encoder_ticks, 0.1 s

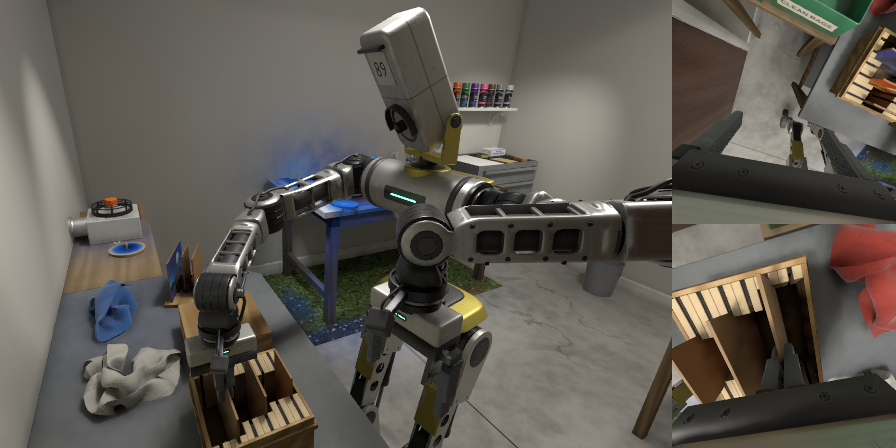R joints 79 1 -90 50 -98 82 -31, 544 -2 115, 0 0 -100, 98 -17 0, 4. L joints 130 60 -125 112 -72 84 -135, 400 280 281, 0 0 -100, 0 -100 0, 110. Torso joints 464. Base. Camera 737 530 650, -59 -72 -35, -78 62 4
2951,2058,1020,2614,935,2986,1700,4,3524,2726,627,3320,1227,3001,515,110,464,0,0,2048

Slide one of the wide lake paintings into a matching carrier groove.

2950,2055,1019,2609,936,2988,1698,0,3524,2726,627,3320,1228,3001,514,110,464,0,0,2048
